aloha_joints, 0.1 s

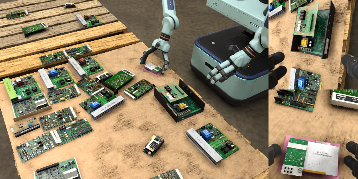R joints 63 97 50 110 46 -63 -25, 586 -199 31, 48 15 -86, 42 -91 7, 125, tips 0 -74 176, 15 73 178, -15 73 178. L joints 6 50 -18 141 -12 -53 26, 493 228 202, 53 -25 -81, -85 -20 -49, 109, tips 0 66 177, 15 -65 178, -15 -65 179. Torso joints 117. Camera 1312 859 980, -36 -65 -67, -88 48 1
[0.109, 0.878, -0.308, 2.453, -0.215, -0.929, 0.460, 0.72, 0.000, 0.066, 0.177, 0.015, -0.065, 0.178, -0.015, -0.065, 0.179, 1.101, 1.689, 0.873, 1.923, 0.804, -1.095, -0.441, 0.82, 0.000, -0.074, 0.176, 0.015, 0.073, 0.178, -0.015, 0.073, 0.178, 0.117]

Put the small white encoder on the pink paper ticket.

[0.109, 0.878, -0.308, 2.453, -0.215, -0.930, 0.460, 0.72, 0.000, 0.066, 0.177, 0.015, -0.065, 0.178, -0.015, -0.065, 0.178, 1.097, 1.673, 0.879, 1.942, 0.820, -1.106, -0.430, 0.86, 0.000, -0.079, 0.176, 0.015, 0.077, 0.178, -0.015, 0.077, 0.178, 0.117]
